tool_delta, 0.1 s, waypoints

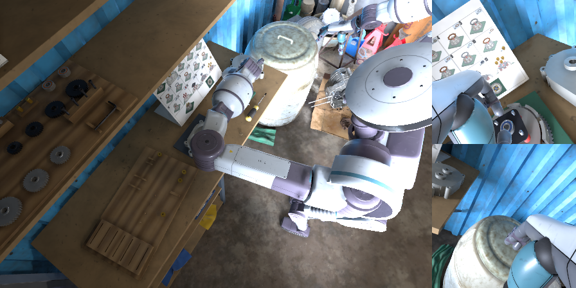R 560 1033 1072, 1 100 0, -68 0 73, 119, tips 21 -14 152, 30 130 154, 6 130 155. L 35 1087 859, 7 100 2, 80 -4 -60, 15, tips 24 -33 133, 26 -83 135, 9 -55 91. Base. Camera 1185, -5 90 43, 100 5 0

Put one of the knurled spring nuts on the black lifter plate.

R500499500t500500500 L445507476500500500501t500500500i500501501m500500502 B500499500
